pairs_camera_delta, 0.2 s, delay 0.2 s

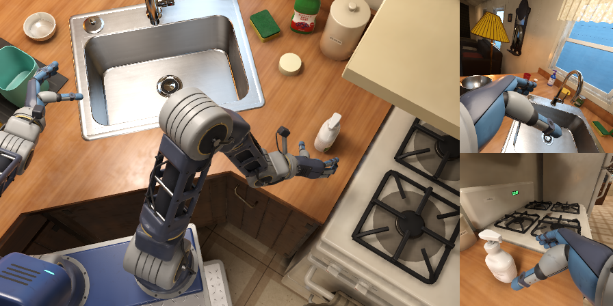R 232 1 1220, 38 -39 84, 87 47 -17, 81, tips 13 -10 103, 18 88 105, 3 89 105, -11 89 102. L -370 -162 1051, 69 -42 58, 64 73 -24, 81, tips 13 10 103, 18 -89 104, 3 -89 105, -11 -90 102. Camera 2177, 1 -36 -93

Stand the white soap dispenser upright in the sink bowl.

R: position x=+22 y=-26 z=+45 rotation rx=+0.2 ry=+0.1 rz=-0.5 grip=-13 thumb thumb_x=+0 thumb_y=+14 thumb_z=+2 index index_x=+0 index_y=-10 index_z=+2 middle middle_x=+0 middle_y=-9 middle_z=+0 ring ring_x=+0 ring_y=-9 ring_z=+0 | L: position x=+0 y=+0 z=+0 rotation rx=+0.1 ry=+0.0 rz=+0.0
